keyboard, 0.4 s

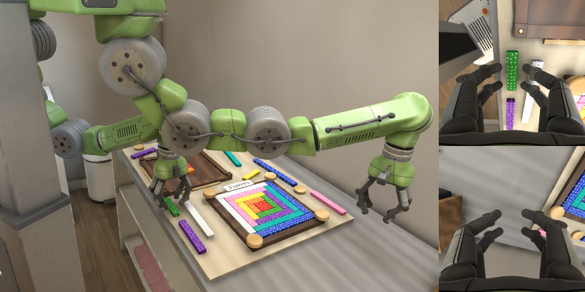R 415 455 643, 0 100 0, -77 0 64, 33, tips 18 -25 147, 18 25 147, -18 25 146, -18 -25 147. L -116 551 786, 0 100 0, 86 0 50, 33, tips 18 25 146, 18 -25 146, -18 -25 146, -18 25 146. Base. Camera 594, 2 42 91, 100 -5 0

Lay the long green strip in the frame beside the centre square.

R> x1 L> d1 f10 x12 thumb 0 -5 0 index 0 5 0 middle 0 4 0 ring 0 -5 0
